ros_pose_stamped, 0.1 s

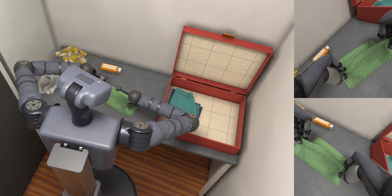R 429 -102 79, -16 25 -96, 96 -17 -20, 0, tips 15 37 125, 21 51 126, 8 48 126, -12 47 122, -28 49 109. L 494 75 81, -28 -9 -96, -88 43 22, 0, tips 16 -38 125, 23 -50 126, 4 -48 126, -12 -47 122, -28 -49 109. Base. Camera -425 -290 1484, 55 6 -83, 20 -98 7
right_pose: {position: {x: 0.4292, y: -0.1023, z: 0.0791}, orientation: {x: -0.763, y: -0.629, z: -0.017, w: 0.147}}
right_gripper: {position: 0.0000}
right_thumb: {thumb_x: 0.0150, thumb_y: 0.0365, thumb_z: 0.1252}
right_index: {index_x: 0.0211, index_y: 0.0508, index_z: 0.1258}
right_middle: {middle_x: 0.0077, middle_y: 0.0476, middle_z: 0.1257}
right_ring: {ring_x: -0.0121, ring_y: 0.0466, ring_z: 0.1220}
right_little: {little_x: -0.0280, little_y: 0.0494, little_z: 0.1095}
left_pose: {position: {x: 0.4941, y: 0.0753, z: 0.0808}, orientation: {x: 0.531, y: -0.834, z: -0.038, w: 0.145}}
left_gripper: {position: 0.0000}
left_thumb: {thumb_x: 0.0162, thumb_y: -0.0382, thumb_z: 0.1248}
left_index: {index_x: 0.0225, index_y: -0.0504, index_z: 0.1257}
left_middle: {middle_x: 0.0040, middle_y: -0.0485, middle_z: 0.1263}
left_ring: {ring_x: -0.0125, ring_y: -0.0471, ring_z: 0.1217}
left_little: {little_x: -0.0278, little_y: -0.0492, little_z: 0.1095}
base: {forward: 0.0000, left: 0.0000, turn_left: 0.000}

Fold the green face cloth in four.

right_pose: {position: {x: 0.4443, y: -0.1066, z: 0.0691}, orientation: {x: -0.764, y: -0.626, z: 0.003, w: 0.156}}
right_thumb: {thumb_x: 0.0198, thumb_y: 0.0718, thumb_z: 0.1076}
right_index: {index_x: 0.0190, index_y: 0.0300, index_z: 0.1158}
right_middle: {middle_x: 0.0047, middle_y: 0.0376, middle_z: 0.1198}
right_ring: {ring_x: -0.0121, ring_y: 0.0465, ring_z: 0.1220}
left_pose: {position: {x: 0.5119, y: 0.0698, z: 0.0708}, orientation: {x: 0.534, y: -0.831, z: -0.059, w: 0.145}}
left_gripper: {position: 0.0001}
left_thumb: {thumb_x: 0.0190, thumb_y: -0.0721, thumb_z: 0.1082}
left_index: {index_x: 0.0185, index_y: -0.0311, index_z: 0.1169}
left_middle: {middle_x: 0.0050, middle_y: -0.0383, middle_z: 0.1202}
left_ring: {ring_x: -0.0125, ring_y: -0.0473, ring_z: 0.1217}
left_little: {little_x: -0.0278, little_y: -0.0493, little_z: 0.1095}
